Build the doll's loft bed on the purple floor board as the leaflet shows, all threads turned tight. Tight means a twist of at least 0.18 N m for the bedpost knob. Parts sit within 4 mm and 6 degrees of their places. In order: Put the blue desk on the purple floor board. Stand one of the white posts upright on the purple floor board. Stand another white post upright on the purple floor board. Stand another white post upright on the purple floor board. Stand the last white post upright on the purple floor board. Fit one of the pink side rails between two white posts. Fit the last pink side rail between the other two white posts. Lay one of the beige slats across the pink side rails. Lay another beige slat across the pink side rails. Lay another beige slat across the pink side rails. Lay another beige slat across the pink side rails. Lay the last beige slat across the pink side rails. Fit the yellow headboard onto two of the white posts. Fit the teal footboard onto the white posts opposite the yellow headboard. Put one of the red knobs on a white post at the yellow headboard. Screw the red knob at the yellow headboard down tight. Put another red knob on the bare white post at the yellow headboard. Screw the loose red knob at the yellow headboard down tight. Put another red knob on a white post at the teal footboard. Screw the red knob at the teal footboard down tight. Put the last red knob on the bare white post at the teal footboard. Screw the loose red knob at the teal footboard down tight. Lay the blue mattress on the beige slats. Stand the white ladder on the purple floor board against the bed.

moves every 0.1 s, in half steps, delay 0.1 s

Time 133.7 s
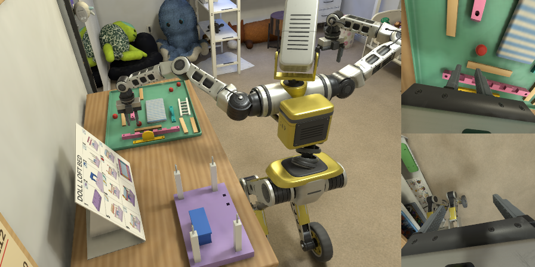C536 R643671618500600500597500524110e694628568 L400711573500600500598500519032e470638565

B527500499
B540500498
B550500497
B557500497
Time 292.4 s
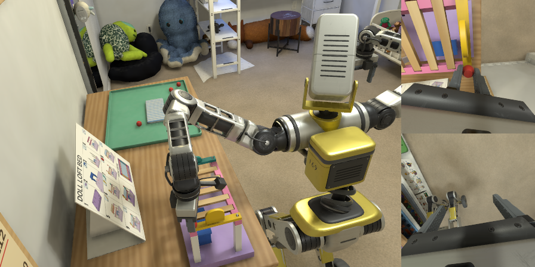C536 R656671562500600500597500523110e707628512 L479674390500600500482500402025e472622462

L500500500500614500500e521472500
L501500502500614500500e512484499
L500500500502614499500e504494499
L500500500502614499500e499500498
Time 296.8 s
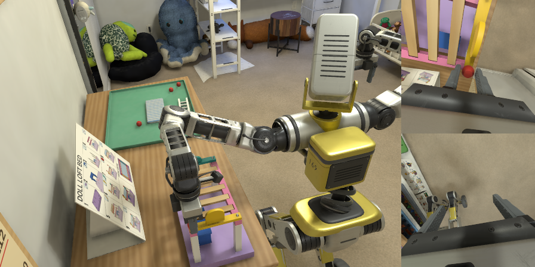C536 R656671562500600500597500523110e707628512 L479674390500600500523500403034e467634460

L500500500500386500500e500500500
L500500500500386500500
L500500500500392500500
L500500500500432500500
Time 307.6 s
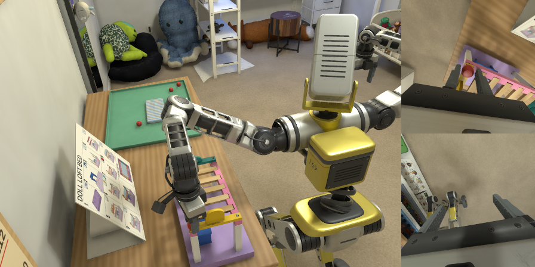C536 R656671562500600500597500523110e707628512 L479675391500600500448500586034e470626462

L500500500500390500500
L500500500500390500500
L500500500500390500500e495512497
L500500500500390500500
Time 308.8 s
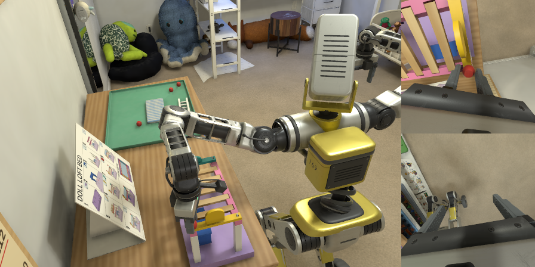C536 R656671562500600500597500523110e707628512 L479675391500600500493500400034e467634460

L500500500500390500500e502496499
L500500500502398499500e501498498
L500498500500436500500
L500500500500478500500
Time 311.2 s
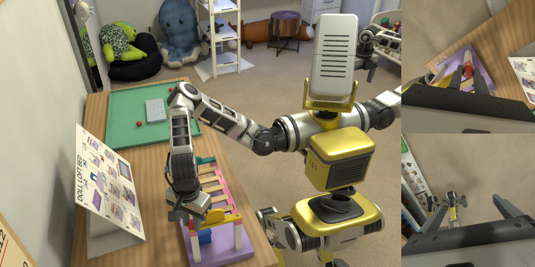C536 R656671562500600500597500523110e707628512 L479675390500600500420500560025e477616462

L501500502500522500500
hold
hold
L500502500500534500500e496506499
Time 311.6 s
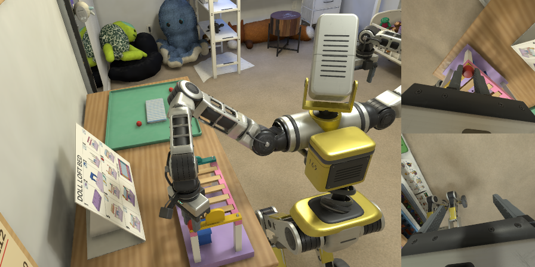C536 R656671562500600500597500523110e707628512 L479675390500600500432500574025e477615463

L500502500500566500500e500502500
L501502502500578500500e500502500
L501502502500574500500e500500500
L501502502500546500500
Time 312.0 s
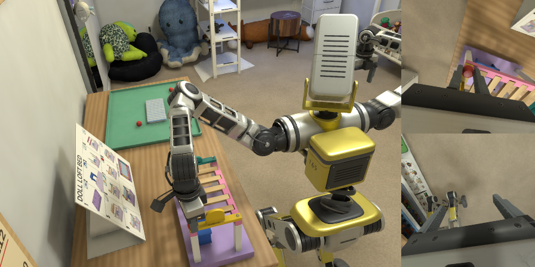C536 R656671562500600500597500523110e707628512 L479675390500600500471500596025e477616463

L498502501502518499500
hold
hold
L498500501501502502515
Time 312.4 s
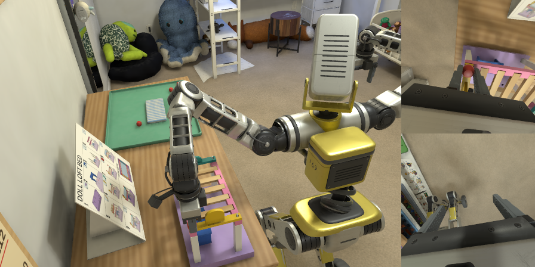C536 R656671562500600500597500523110e707628512 L479675390501600500484500599025e477615463

hold
hold
L500500500
L500498500
L500484500
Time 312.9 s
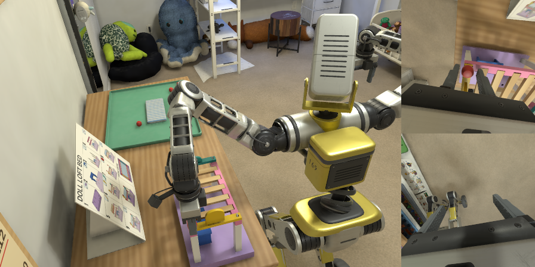C536 R656671562500600500597500523110e707628512 L478675391500600500485500599040e478615463

L502468499
L502462499
L500466500
L500478500
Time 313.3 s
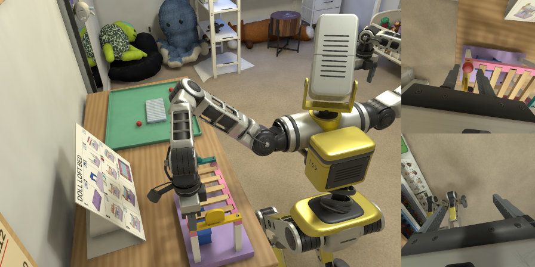C536 R656671562500600500597500523110e707628512 L479669390500600500485500599040e479613463

hold
L500500500
hold
B501500500
B506500500
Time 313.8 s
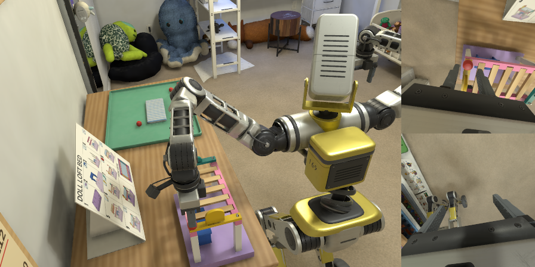C536 R656671562500600500597500523110e707628512 L479666391500600500485500599040e480612463

B514500500
B525500500
B535500499
B544500499
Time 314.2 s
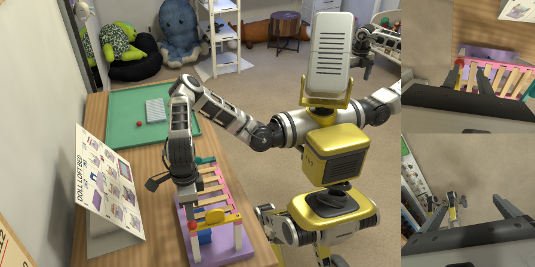C536 R655671569500600500597500523110e706628517 L477667398500600500485500599040e478612468

B551500499
B557500499
B562500499
B565500499
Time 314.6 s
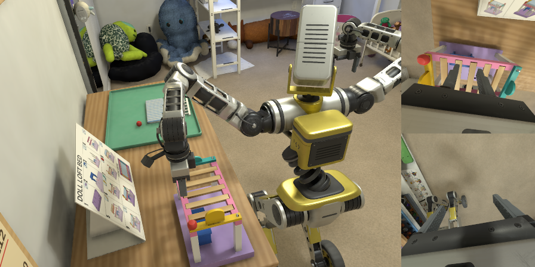C536 R650671588500600500597500523110e701628538 L472667418500600500485500599040e473612490

B566500499
B566500499
B564500499
B561500499
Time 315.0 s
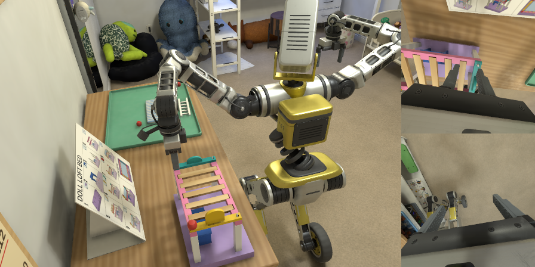C536 R643671620500600500597500523110e694628566 L464666450500600500486500599040e466612519

B556500499
B549500499
B541500499
B533500499
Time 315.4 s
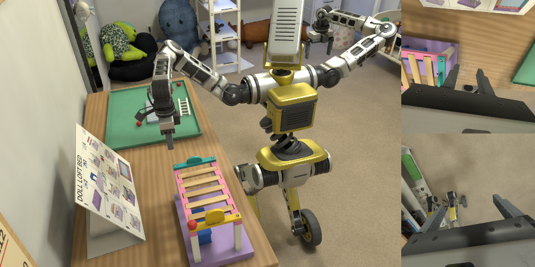C536 R638671641500600500597500522110e689628591 L459666472500600500486500599040e461612544

B524500500
B513500500
hold
hold
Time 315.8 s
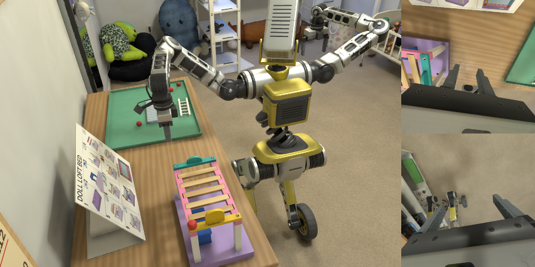C536 R636671652500600500597500522110e686628601 L456666483500600500486500599040e458612555

hold
hold
hold
L498506521500502500500
L497510545500506500500
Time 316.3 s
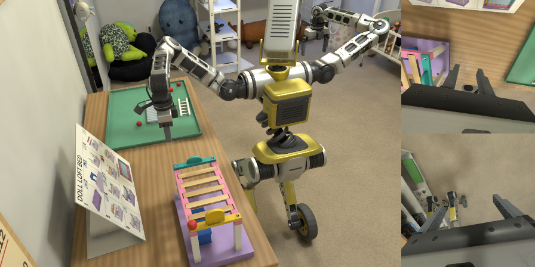C536 R636671651500600500597500522110e686628601 L456666482500600500486500599040e458612554

L494514566500508500500
L493518581500510500500
L490524601500512500500
L488526616500514500500
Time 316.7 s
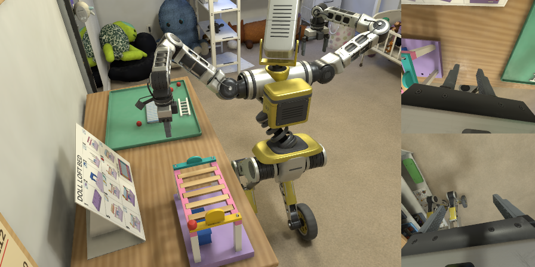C536 R636671651500600500597500522110e686628601 L455669493500600500491500600040e459613568

L489528620500516500500
L489528620502516499500
L488526620502514499500
L485526619502514501500e559540595
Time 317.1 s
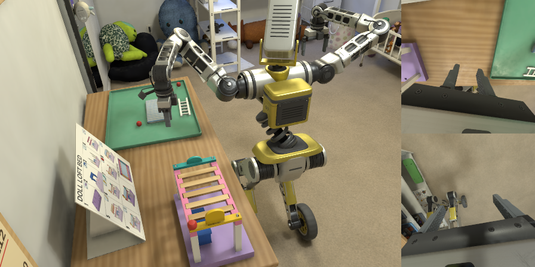C536 R636671652500600500597500522110e686628601 L453676522500600499504501600040e468617593

L479526619502514501500
L474526618502514499500
L479526619502514499500
L488526620502514501500
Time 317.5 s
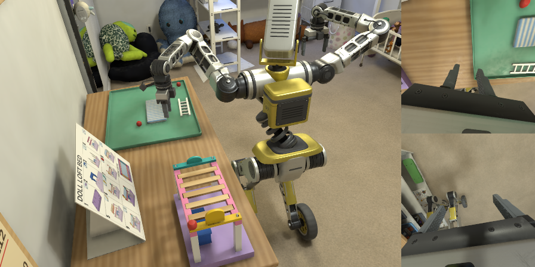C536 R636671652500600500597500522110e686628601 L448682548500600499514501599040e482627612

L496526622502514501500
L500526621502516501500
L498526621502516501500
L492526621502514501500
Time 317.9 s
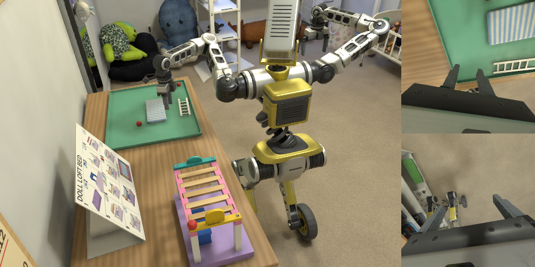C536 R636671652500600500597500522110e686628601 L447688571500600499524501597040e500637624

L488526622502514499500
L488526622502516499500
L488524622502516501500
L486524623502514501500
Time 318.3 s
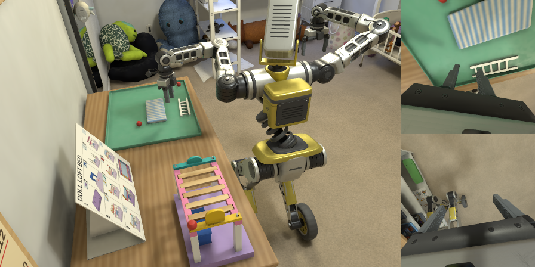C536 R636671652500600500597500522110e686628601 L446695600501600499536501593040e512646627

L486526623502514501500
L487526625502516501500
L487524625502516501500
L486524623502516501500
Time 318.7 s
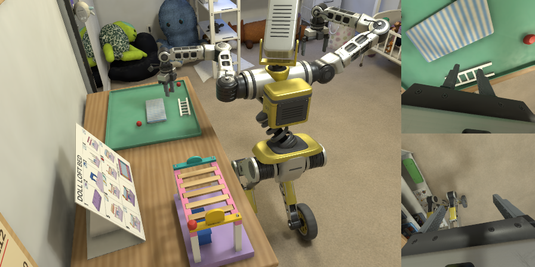C536 R636671652500600500597500522110e686628601 L443701623500600499545501589040e515651628

L486522623502514501500
L487522619502514501500
L487520606502514501500
L488516587502510501500
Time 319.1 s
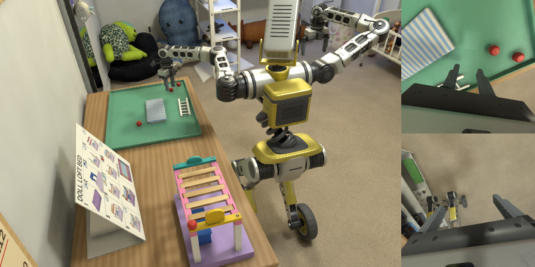C536 R636671652500600500597500522110e686628601 L441708653500600499556501583040e508655629

L491512563502508501500
L494506543
L495502526502502501500
L496502514502502501500
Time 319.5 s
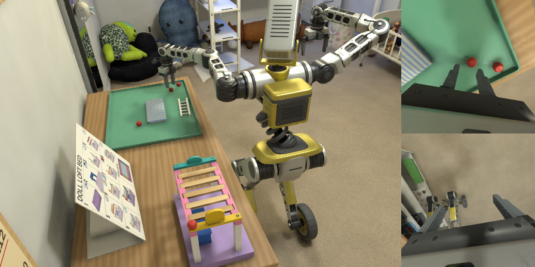C536 R636671652500600500597500522110e686628601 L439711667500600499561501579040e499658627

L496500507
hold
hold
hold
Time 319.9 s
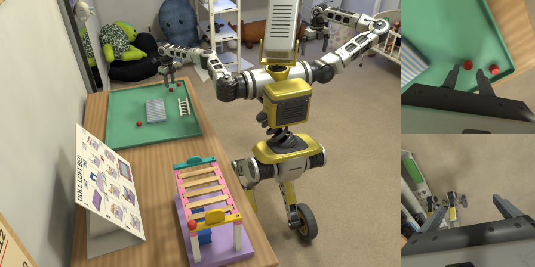C536 R636671652500600500597500522110e686628601 L439712669500600500562500579040e498658627

hold
hold
hold
L499500498
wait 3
L502512499
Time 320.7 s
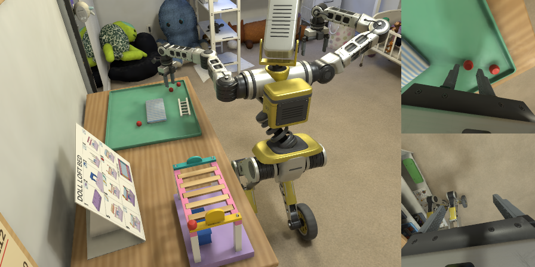C536 R636671652500600500597500522110e686628601 L439711669500600500562500579040e498658627

L501524498499498498500
L501534498
L499534498
L500526500
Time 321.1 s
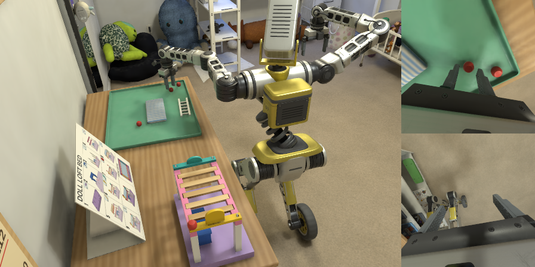C536 R636671652500600500597500522110e686628601 L439716669500600500561500579040e498660627

L500518500
hold
hold
L501500502
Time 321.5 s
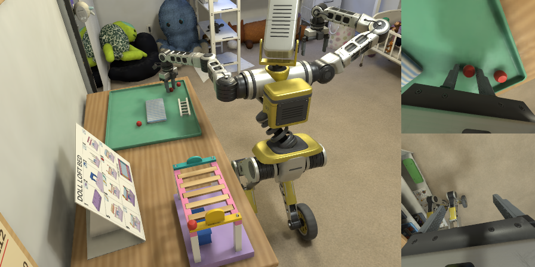C536 R636671652500600500597500522110e686628601 L439720668500600500561500579040e498662627

hold
hold
L499500498500500500460
hold
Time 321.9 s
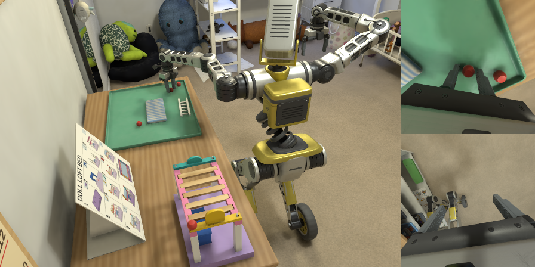C536 R636671652500600500597500522110e686628601 L439720669500600500561500579040e498662627

hold
hold
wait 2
L500480500
L501458498500496500500
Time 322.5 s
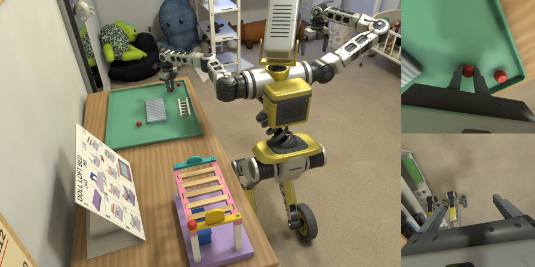C536 R636671652500600500597500522110e686628601 L439720668500600500561500579025e498662627

L507444481500484500500
L510446464500468500500
L516456441500450500500
L520470425498436501500
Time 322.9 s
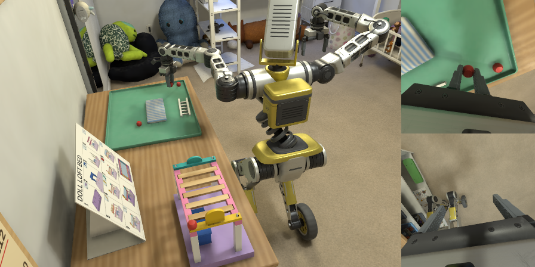C536 R636671652500600500597500522110e686628601 L441708663500600501546499589025e502657628

L522476419498430501500
L521478417498428499500
L523478416499428498500
L523478416498430501500
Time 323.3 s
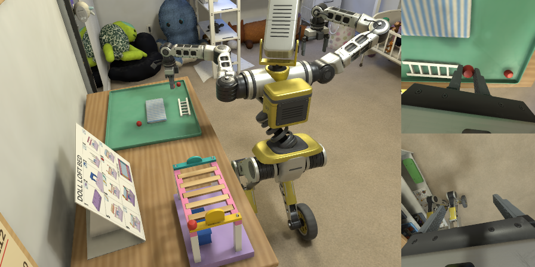C536 R636671652500600500597500522110e686628601 L445704647500600501502499600025e515654629

L522478419498430501500e532488497
L522478419498428499500e522482496
L521476417499428498500e520486496
L521476417499430498500e510502499
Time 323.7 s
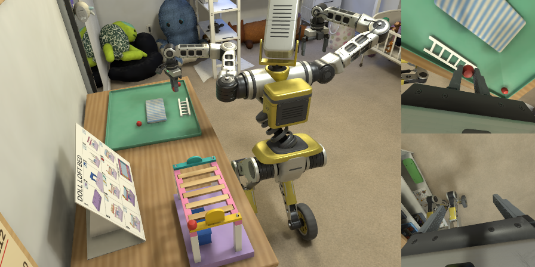C536 R636671652500600500597500522110e686628601 L451698627500600500444500583025e522651628

L521478417498430499500e502514501
L521478417498428499500e501512502
L522478419498428501500e496500499
L518478420498430499500
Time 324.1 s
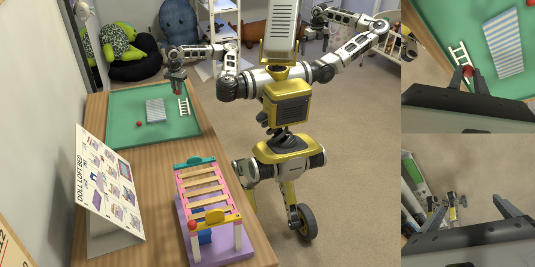C536 R636671652500600500597500522110e686628601 L456693609500600501409500542025e524652628

L508476427499430498500
L497476432500428500500
L485478436498428501500
L478478438498430499500
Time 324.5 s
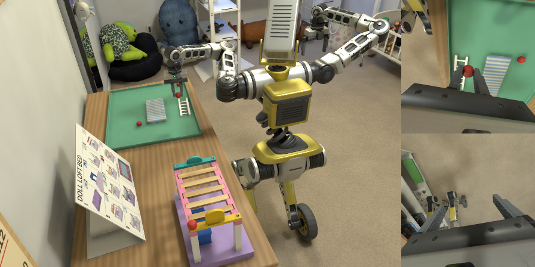C536 R636671652500600500597500522110e686628601 L457688595500600501400500496025e519650628

L476478432499430498500e438468493
L476478426500430500500e437452485
L480476416500430500500e435446477
L483476407498430501500e431448470
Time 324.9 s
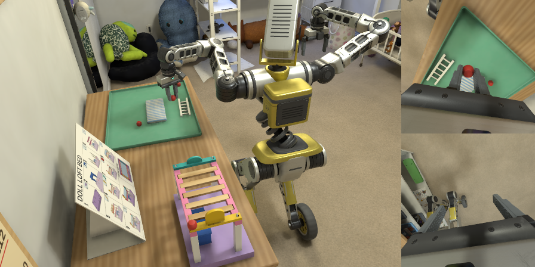C536 R636671652500600500597500522110e686628601 L452682577500600501421501439025e505643626

L491476398498430501500e421460465
L499478392498430501500e410474458
L510478386500432500500e408476448
L522478383500432500500e410472437
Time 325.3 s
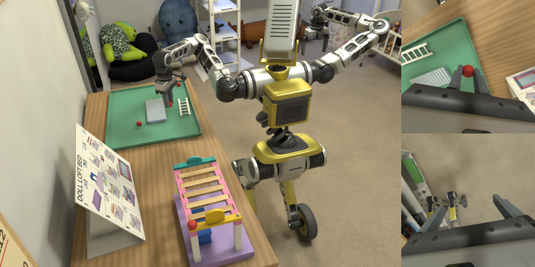C536 R636671652500600500597500522110e686628601 L451677554500600500464500407025e487634618

L535478385498432499500
L547478390498432499500
L558478400498430501500
L567476409500430500500
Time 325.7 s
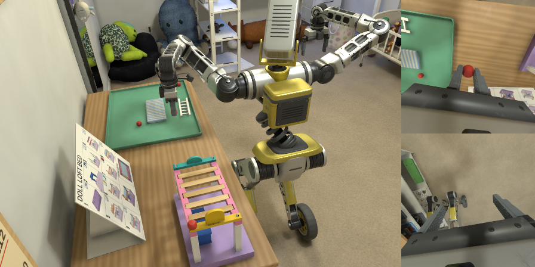C536 R636671652500600500597500522110e686628601 L459672529500600500516500401025e468628603

L571476423499430498500
L573478435499430498500e457490419
L570478448498430501500
L564476454498432501500
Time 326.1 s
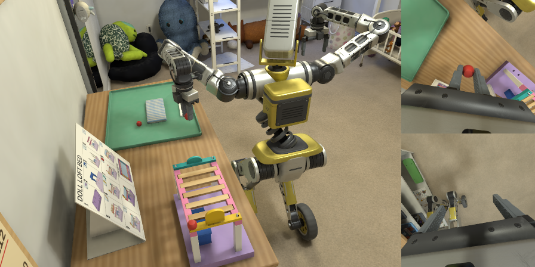C536 R636671652500600500597500522110e686628601 L475667513500600501565501424025e456625583

L549476446499432498500e482486418
L533476434501432498500e495474418
L523480431500438500500e497480420
L517484437498446501500e499490427
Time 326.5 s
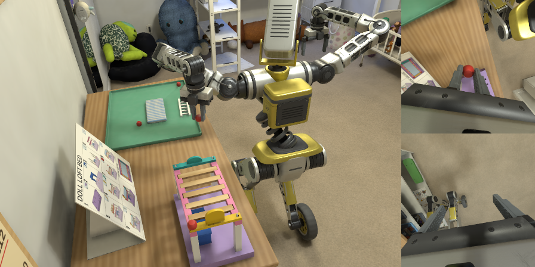C536 R636671652500600500597500522110e686628601 L485662501500600501594500467025e452622565

L513486450498456499500
L510490464498468499500
L505494482500484500500
hold
